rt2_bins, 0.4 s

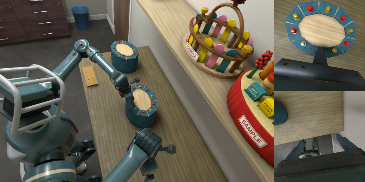R 385 -288 413, 0 0 -100, 0 -100 0, 110. L 503 143 189, 34 0 -94, 0 -100 0, 0. Base. Camera 263 -437 1080, 26 56 -79, 94 -33 7

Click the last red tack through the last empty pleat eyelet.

0 128 128 128 128 128 128 0 128 128 125 128 128 128 255 128 128 128
